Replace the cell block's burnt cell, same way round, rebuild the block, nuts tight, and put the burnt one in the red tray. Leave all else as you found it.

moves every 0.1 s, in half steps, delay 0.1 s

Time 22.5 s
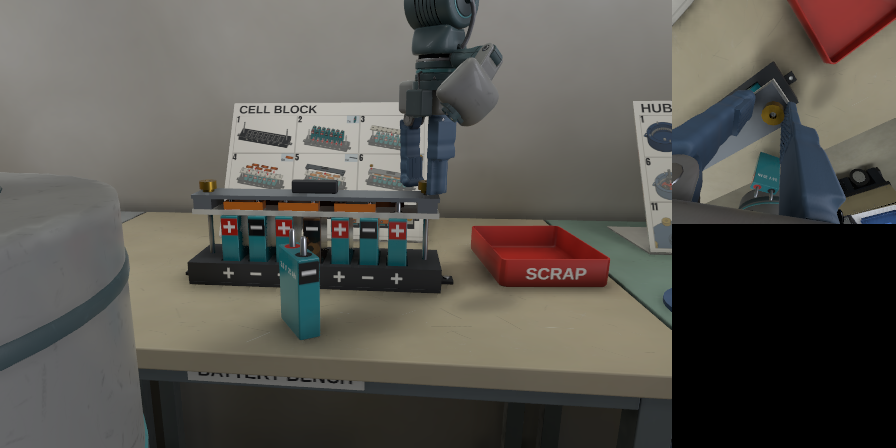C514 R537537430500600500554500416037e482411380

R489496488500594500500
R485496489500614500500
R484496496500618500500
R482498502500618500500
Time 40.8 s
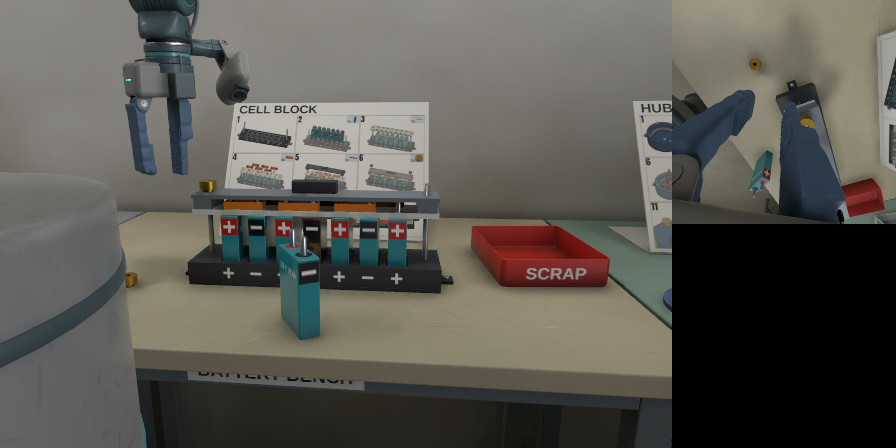C514 R444529440499600501577500564037e432389382

R560488516498566499500
R532510507501536498500
R512516502501516498500
R503508499
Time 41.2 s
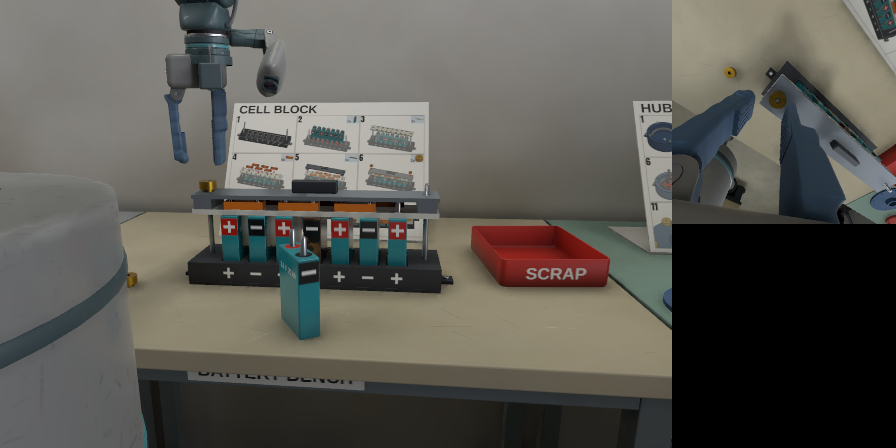C514 R455528443499600500596501528037e438390382

R501500498
hold
hold
R498510499
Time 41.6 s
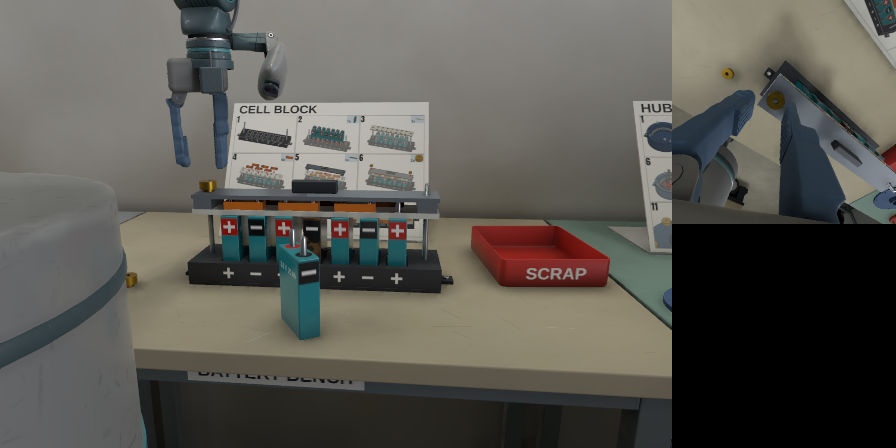C514 R455529443500600500596500527037e438391383

R499522502
R499530502
R498532499
R494526498
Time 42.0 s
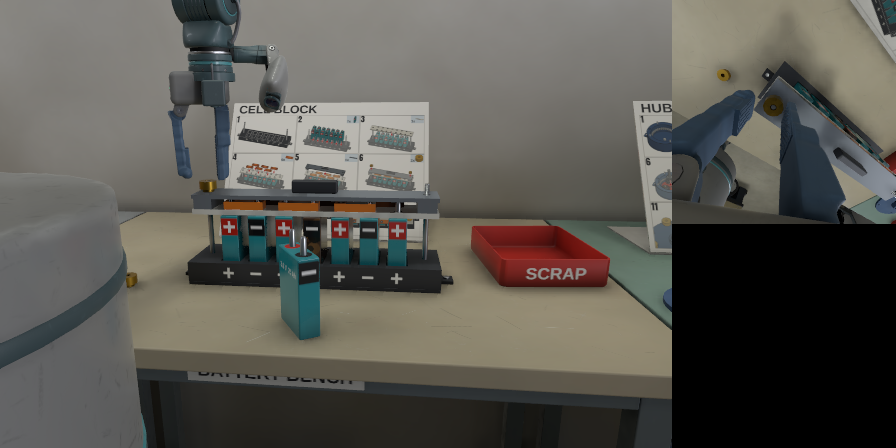C514 R455534444500600500596500527037e439393386

R495516496
R497506497
hold
hold
